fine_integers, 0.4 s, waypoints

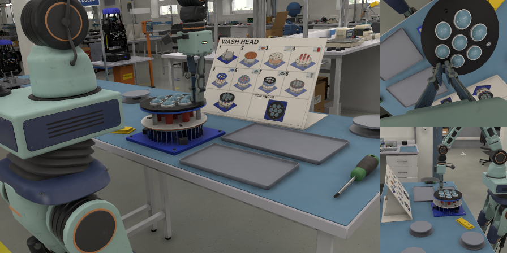R 435 1 135, 0 0 -100, 21 98 0, 10. Base. Camera -334 -738 371, 67 68 -30, 70 -71 -6
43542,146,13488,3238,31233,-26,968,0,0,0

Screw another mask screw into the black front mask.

43484,193,13510,5410,30933,-30,0,-6,-57,0
